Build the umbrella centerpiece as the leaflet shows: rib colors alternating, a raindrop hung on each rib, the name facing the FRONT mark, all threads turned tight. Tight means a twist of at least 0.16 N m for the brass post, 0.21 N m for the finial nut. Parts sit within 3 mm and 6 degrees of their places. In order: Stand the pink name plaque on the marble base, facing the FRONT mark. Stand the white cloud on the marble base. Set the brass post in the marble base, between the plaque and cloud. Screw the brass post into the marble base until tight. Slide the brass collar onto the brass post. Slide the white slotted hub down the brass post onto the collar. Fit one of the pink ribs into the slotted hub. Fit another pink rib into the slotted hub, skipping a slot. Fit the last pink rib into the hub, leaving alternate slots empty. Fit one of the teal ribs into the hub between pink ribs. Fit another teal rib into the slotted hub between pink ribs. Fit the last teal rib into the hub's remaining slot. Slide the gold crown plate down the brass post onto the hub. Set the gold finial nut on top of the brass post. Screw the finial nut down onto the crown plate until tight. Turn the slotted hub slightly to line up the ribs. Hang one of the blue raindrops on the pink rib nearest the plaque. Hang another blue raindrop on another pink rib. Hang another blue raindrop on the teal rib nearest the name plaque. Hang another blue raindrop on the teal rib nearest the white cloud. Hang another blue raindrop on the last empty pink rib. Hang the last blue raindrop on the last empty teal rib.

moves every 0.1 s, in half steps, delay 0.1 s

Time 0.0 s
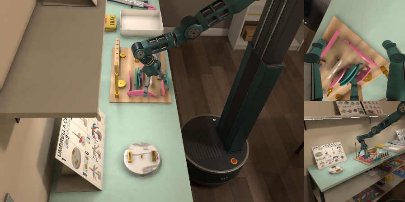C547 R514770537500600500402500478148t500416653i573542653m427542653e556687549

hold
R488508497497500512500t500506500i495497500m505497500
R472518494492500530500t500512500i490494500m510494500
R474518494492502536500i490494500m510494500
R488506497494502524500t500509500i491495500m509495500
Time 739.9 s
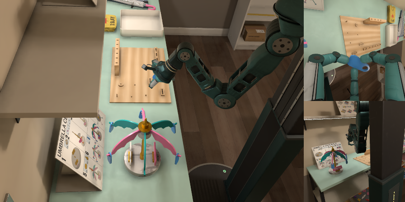C547 R518724499478582553560469573031t500477635i521512636m479512637e590715466

R503476449432564500500
R506480453435560494500
R504480459443552491500
R505486471457538492500
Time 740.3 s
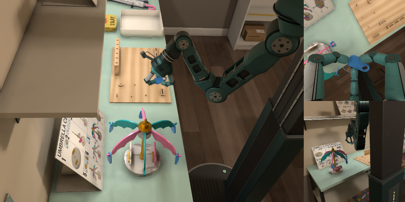C547 R519720488494598517588497548031t500477635i521512636m479512637e581711470

R504492482473526492500
R503496492488512495500
R500498496496504498500
hold
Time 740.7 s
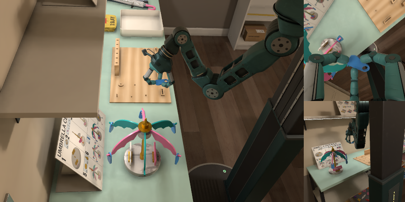C547 R520718484500600500594500534031t500477635i521512636m479512637e578709473

Rm505497497
hold
B499500504
B496500512
B493500523
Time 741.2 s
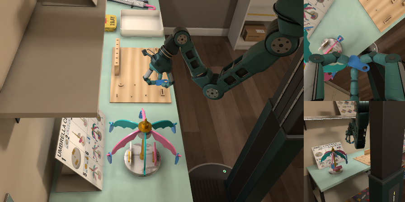C547 R520718484500600500594500534031t500477635i521512636m479512637e578709473

R502498498 B490500532
B487500541
R502498498 B485499549
B482499557
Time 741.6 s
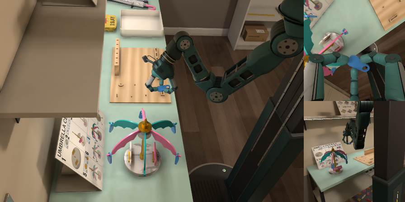C547 R523718473500600500590500543031t500477635i521512636m479512637e581709469

B480499563
R500500498 B478499568
B477498575
B475498580
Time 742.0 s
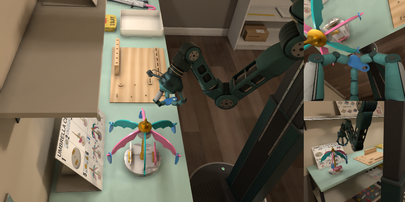C547 R530718453500600500581500559031t500477635i521512636m479512637e588709460

B474498583
B473498584
B472498587
B472498588
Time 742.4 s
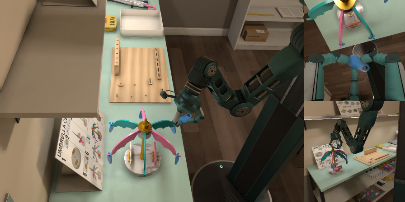C547 R545718429500600500565500576031t500477635i521512636m479512637e599709450

B473498588
B473498586
R500500500 B474498583
B475498579
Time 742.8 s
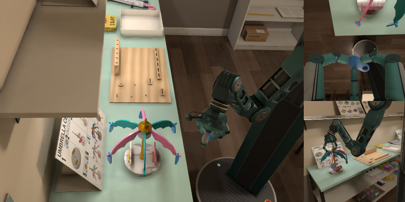C547 R566718410500600500544500590031t500477635i521512636m479512637e614709444

B476498575
B478498569
R499500501 B480498563
B482498556
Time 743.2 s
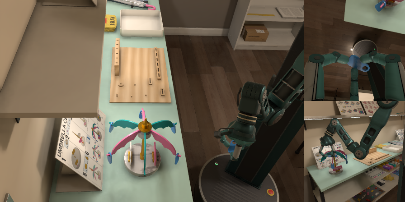C547 R588718398500600500524500597031t500477635i521512636m479512637e627709441

B484499547
R497500500 B487499539
B490499531
B493499523
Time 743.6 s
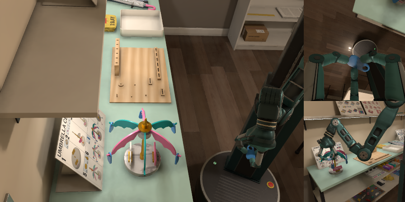C547 R602718393500600500511500599031t500477635i521512636m479512637e636709441

B496499513
R497500499 B500499505
B508499501
B518499500
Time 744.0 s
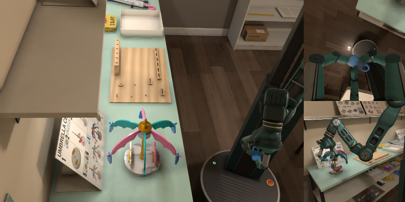C547 R605718392500600500508500600031t500477635i521512636m479512637e639709441

B528499502
B537500505
R498504492 B547500506
B555500504
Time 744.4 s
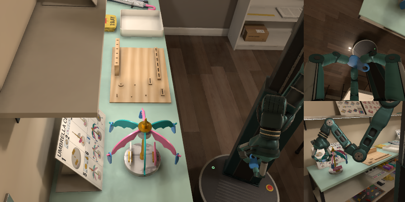C547 R600718382500600500508500600031t500477635i521512636m479512637e635709432

B562500502
B567500503
B570500503
B572500503
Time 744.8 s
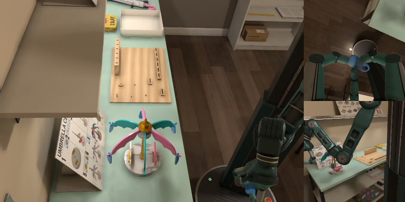C547 R591718357500600500509500600031t500477635i521512636m479512637e626709409

B573500502
B572501502
B569501502
B565501501
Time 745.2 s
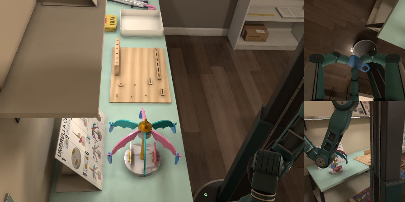C547 R580718329500600500508500600031t500477635i521512636m479512637e616709381

B559501500
B552501500
B543500499
B535500498
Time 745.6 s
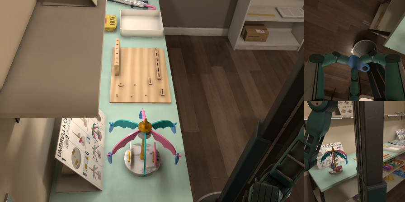C547 R572718307500600500508500600031t500477635i521512636m479512637e607709358

B524500499
B514500501
B505500498
B500500490
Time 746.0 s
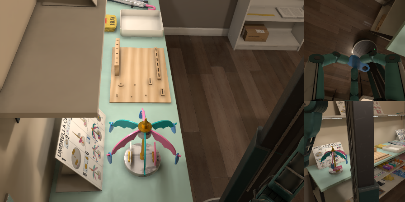C547 R569718298500600500508500600031t500477635i521512636m479512637e603709348

B499500479
R499500503 B499500467
B500500457
R497502499 B500500447
